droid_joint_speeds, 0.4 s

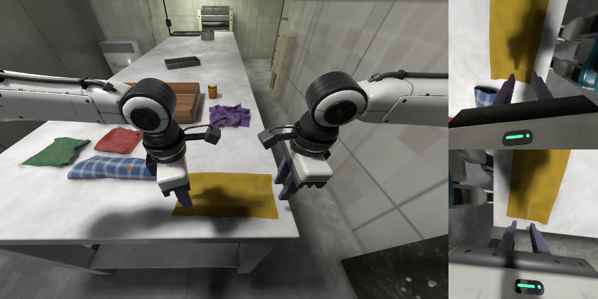R joints 105 45 -97 125 99 -86 -11, 364 -156 68, 4 0 -100, 100 0 4, 36. L joints 106 34 -99 122 101 -83 13, 349 102 62, 1 0 -100, -96 -29 0, 46. Torso joints 396. Base. Head 0 45. Camera 151 0 427, 71 0 -71, 0 -100 0

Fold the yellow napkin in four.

[0.06, 0.12, 0.03, -0.10, -0.03, -0.07, -0.19, 0.72, 0.03, -0.17, 0.02, -0.19, 0.09, -0.01, 0.59, 0.59, 0.000, 0.000, 0.000, 0.000, 0.00, 0.00]
